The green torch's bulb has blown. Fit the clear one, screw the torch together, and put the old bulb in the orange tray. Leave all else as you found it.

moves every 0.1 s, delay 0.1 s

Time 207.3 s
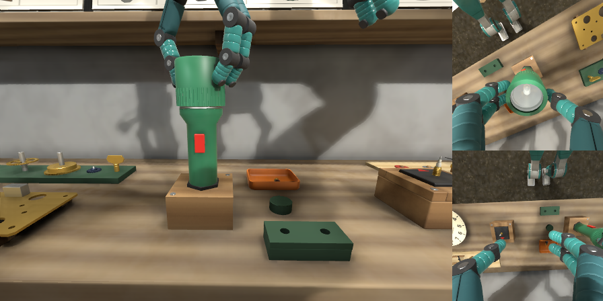C514 R545478304500600500400500500069t500456645i512542646m488543646e613435276 L492491316500600500415500553054t500535645i512465647m488465647e421424293 E500514

L500500500500504500500t500477494i500519496m500519496
L500500500500524500500e500502501
L500500500500546500500m500518496
L500500500500556500500
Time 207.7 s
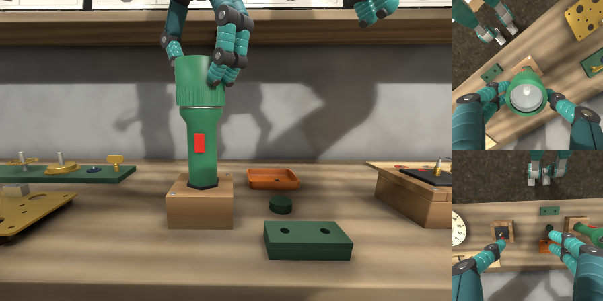C514 R545478304500600500400500500069t500456645i512542646m488543646e613435276 L492491316500600500432500573051t500534645i512466647m488466646e421424293 E500514

L500500500500558500500
L500500500500558500500e499510505
L500500500500558500500
L500500500500558500500
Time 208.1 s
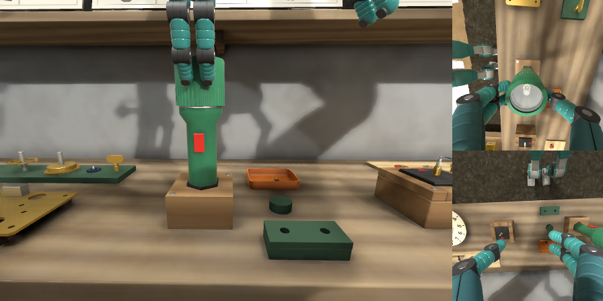C514 R545478304500600500400500500069t500456645i512542646m488543646e613435276 L493491316500600500512500599051t500534645i512466647m488466646e420430296 E500514

L499500500500559500500
L499500501500559500500e498510504
L499500501500557500500
L499500501500557500500
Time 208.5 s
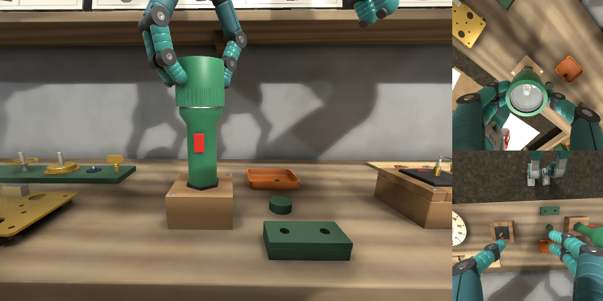C514 R545478304500600500400500500069t500456645i512542646m488543646e613435276 L493492316500600500585500553051t500534645i512466647m488466646e420435298 E500514

L499500500500558500500
L500500501500558500500e500508503
L500500501500558500500
L499500501500558500500
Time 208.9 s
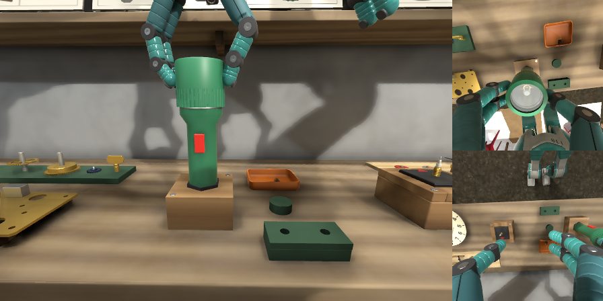C514 R545479304500600500400500500069t500456645i512542646m488543646e613435276 L493492315500600500598500479051t500534645i512466647m488466646e420440300 E500514

L499500501500559500500
L500500501500558500500e501506502
L500500501500558500500
L500500500500558500500
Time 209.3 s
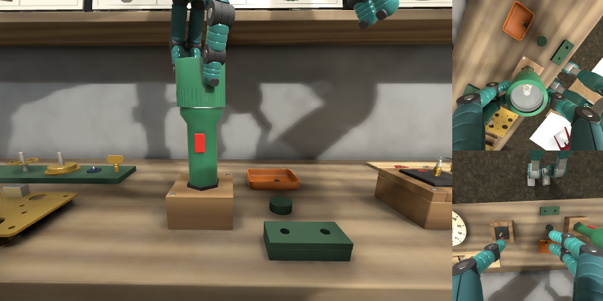C514 R545479304500600500400500500069t500456645i512542646m488543646e613435276 L493492315500600499536500407051t500534645i512466647m488466646e420444301 E500514

L500500500500558500500
L500500500500558500500
L500500501500554500500e502506502
L500500500500533500500
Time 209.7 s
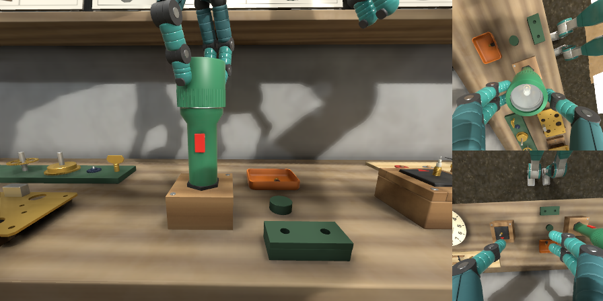C514 R545478304500600500400500500069t500456645i512542646m488543646e613435276 L492492316500600500451500413051t500534645i512466647m488466646e420448302 E500514

L500500500500512500500
hold
hold
Lt500483496i500514497m500513497
L500500500500499500500t500494499i500505499m500505499
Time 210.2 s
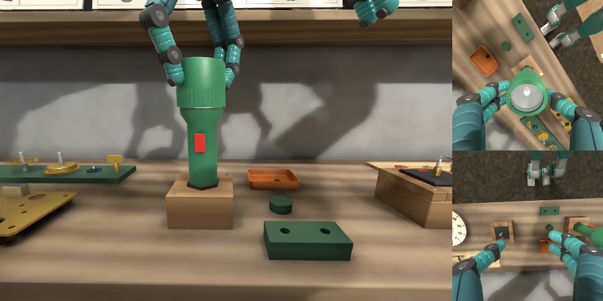C514 R545478304500600500400500500069t500456645i512542646m488543646e613435276 L492492316500600500435500424051t500534645i512466647m488466646e420449302 E500514

L500500500500498500500t500501500i500499500m500499500
L500500500500497500500t500502500i500498500m500498500
L500500500500497500500t500503500i500497500m500497500
L500500500500493500500t500503500i500496500m500496500
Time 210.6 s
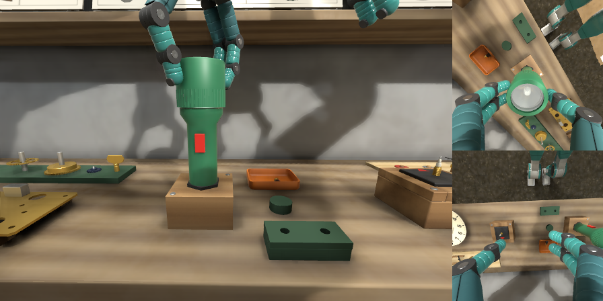C514 R545478304500600500400500500069t500456645i512542646m488543646e613435276 L492492316500600500437500422056t500537645i512464647m488465647e420449302 E500514

L500500500500473500500t500507500i500494500m500494500
L500500500501453500500t500505500
L500500500501444500500e500490497
L501500500500443500500
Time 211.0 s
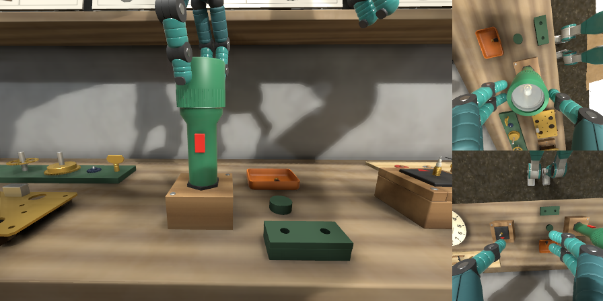C514 R545478304500600500400500500069t500456645i512542646m488543646e613435276 L492492316500600500482500402067t500543645i512459647m488459647e420448302 E500514

L501500500500443500500
L501500500500443500500e500490497
L500499500501443500500
L500500500501443500500
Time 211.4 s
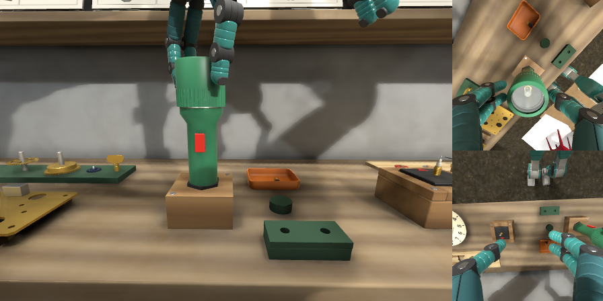C514 R545478304500600500400500500069t500456645i512542646m488543646e613435276 L493492316500600500564500423068t500543645i512458647m488459646e420443301 E500514

L500500500500443499500
L500500501500443500500e499489496
L500500501500443500500
L500500500500443500500
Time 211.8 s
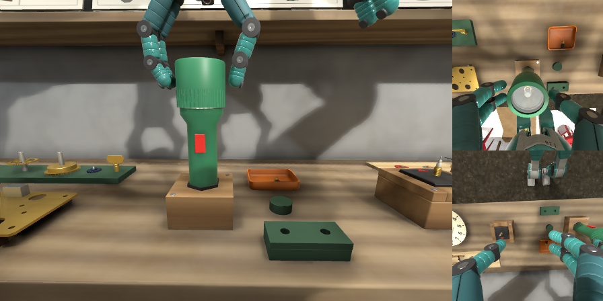C514 R545478304500600500400500500069t500456645i512542646m488543646e614435276 L493492316500600500599500489068t500543645i512458647m488459646e420439299 E500514

L500500500500443500500
L500500501501442500500e502487495
L500500501501442500500
L500499500500443500500
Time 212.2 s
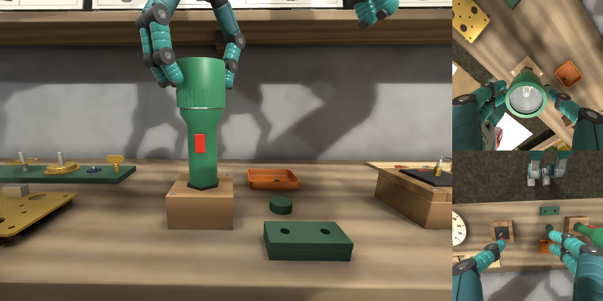C514 R545478304500600500400500500069t500456645i512542646m488543646e613435276 L493492316500600500564500577068t500543645i512458647m488459646e420434298 E500514

L499500500500444500500
L499500500500443500500e501487494
L500500500500443500500
L500499500500443500500
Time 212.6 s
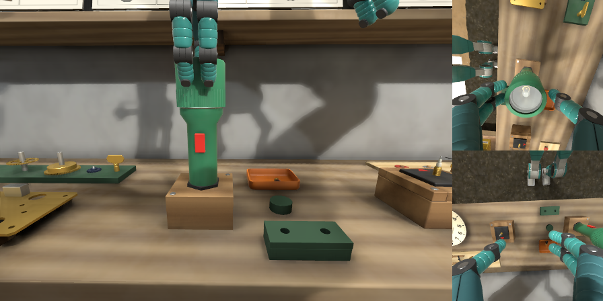C514 R545478304500600500400500500069t500456645i512542646m488543646e613435276 L492492316500600500483500599068t500543645i512458647m488459646e420430295 E500514

L500500500500443500500
L500500499500447500500e502487493
L499500499500467500500
hold
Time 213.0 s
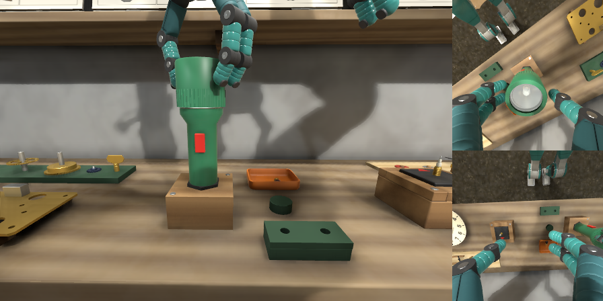C514 R545478304500600500400500500069t500456645i512542646m488543646e613435276 L492492316500600500418500557068t500543645i512458647m488459646e422424293 E500514

hold
L500500501500500500500
Lt500496500i500504500m500504500
Lt500489500i500511500m500511500
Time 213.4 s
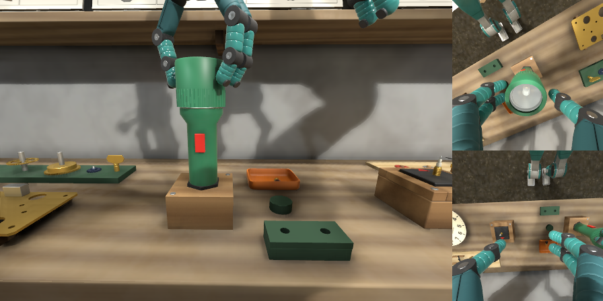C514 R545478304500600500400500500069t500456645i512542646m488543646e613435276 L492491316500600500415500553068t500543645i512458647m488459646e422424293 E500514

Lt500494500i500504500m500504500
Lt500498500i500502500m500502500
Lt500498500i500502500m500502500
L500500500t500489498i500509499m500509499
Lt500480495i500516497m500516497
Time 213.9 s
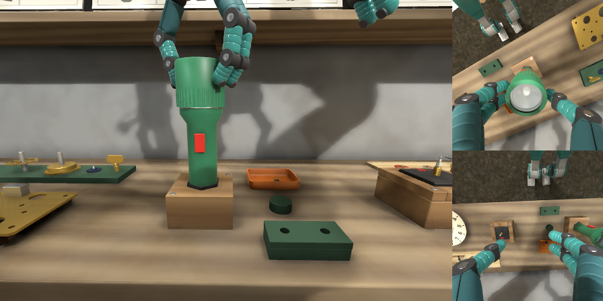C514 R545478304500600500400500500069t500456645i512542646m488543646e613435276 L492492316500600500415500553056t500537645i512463647m488464647e422424293 E500514

Lt500478494i500518496m500518496
L500500500500504500500
L500500500500525500500t500478494i500519496m500518496
L500500500500546500500
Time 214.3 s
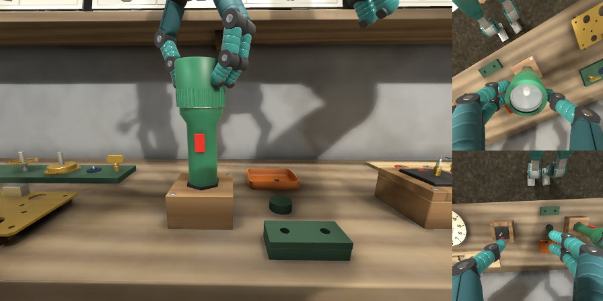C514 R545478304500600500400500500069t500456645i512542646m488543646e613435276 L492492316500600500417500555051t500534645i512465646m488466646e422424293 E500514

L500500500500556500500
L500500500500558500500e498510505
L500500500500558500500
L500500500500558500500
